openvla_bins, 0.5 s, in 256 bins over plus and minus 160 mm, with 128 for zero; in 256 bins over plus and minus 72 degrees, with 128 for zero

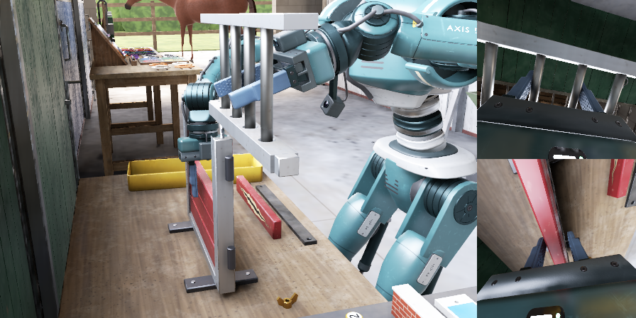R -71 70 1095, 4 98 18, 97 -9 24, 42. L -9 -86 631, -90 41 -12, 25 28 -93, 79. Base. Camera 552, -1 -95 -30

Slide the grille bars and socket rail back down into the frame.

171 82 143 128 128 128 117 116 112 183 128 128 128 92 128 128 128
